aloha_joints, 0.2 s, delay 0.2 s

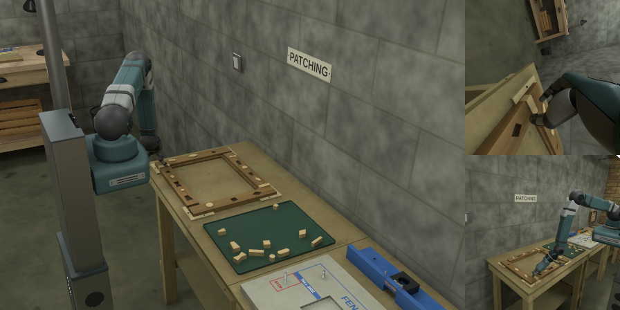R joints -58 68 104 -40 -44, 373 470 48, 52 3 -86, -2 100 2, 20, tips 15 23 124, 15 71 126, 7 44 74. Torso joints 862. Base. Camera -255 -1377 1073, 42 78 -46, 88 -47 0
[-1.005, 1.187, 1.817, -0.701, -0.770, 0.21, 0.015, 0.023, 0.124, 0.015, 0.071, 0.126, 0.007, 0.044, 0.074, 0.862, 0.000, 0.000, 0.000]

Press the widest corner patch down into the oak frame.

[-0.982, 1.171, 1.861, -0.704, -0.772, 0.20, 0.015, 0.022, 0.124, 0.015, 0.072, 0.126, 0.007, 0.043, 0.074, 0.862, 0.000, 0.000, 0.001]
